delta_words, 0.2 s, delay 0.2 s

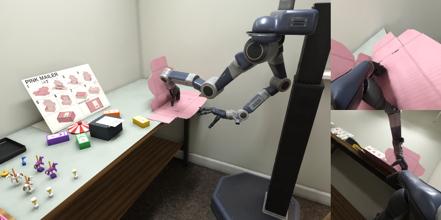R 244 628 1242, -78 62 7, -61 -79 5, 96, tips 15 -12 123, 21 106 124, 4 106 125, -13 107 121, -28 104 102. L 58 530 1336, 0 100 3, -36 3 -93, 96, tips 14 13 122, 21 -101 125, 5 -100 124, -12 -101 122, -27 -99 105. Base. Camera 1324, -1 41 91, 100 2 0

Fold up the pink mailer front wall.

R left 3 tipaway 0t500500501i500500499m500500500r500499501l500500500 L right 1 down 16 near 6 tipnear 2t500498502i500501500m498497504r500500500l499498499 B500500500
